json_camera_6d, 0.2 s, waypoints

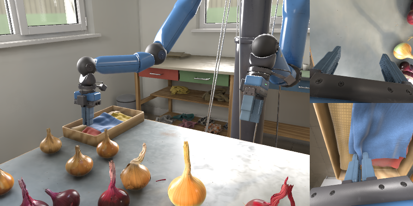R -270 76 1088, -4 98 22, 92 11 -37, 10. L 293 45 827, -20 98 0, -57 -11 -82, 90. Base. Camera 452, -3 -95 -31
{"right": {"position": [-0.270, 0.076, 1.088], "rotation": [0.383, -0.186, 0.905, 0.923, 0.115, -0.367], "gripper": 0.010}, "left": {"position": [0.293, 0.045, 0.827], "rotation": [0.799, 0.163, -0.579, -0.568, -0.110, -0.815], "gripper": 0.090}, "base": [0.000, 0.000, 0.000]}

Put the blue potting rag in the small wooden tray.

{"right": {"position": [-0.271, 0.074, 1.089], "rotation": [0.425, -0.181, 0.887, 0.905, 0.123, -0.408], "gripper": 0.007}, "left": {"position": [0.293, 0.045, 0.827], "rotation": [0.799, 0.163, -0.579, -0.568, -0.110, -0.815], "gripper": 0.090}, "base": [0.000, 0.000, 0.000]}
